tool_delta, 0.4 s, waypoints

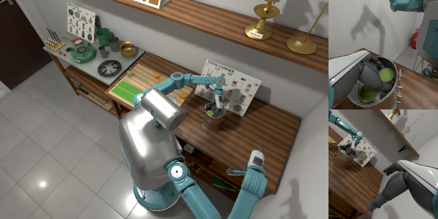R 349 879 300, 15 97 22, 54 -26 80, 96, tips 15 -12 123, 21 106 124, 4 106 125. L 261 1130 723, -48 85 -23, -44 0 90, 34, tips 15 -13 124, 15 -80 125, 6 -43 74. Base. Camera 1296, -4 83 56, 100 5 0

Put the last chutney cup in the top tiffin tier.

L530502454501500499501t500500500i500500500m500500500 B500500500
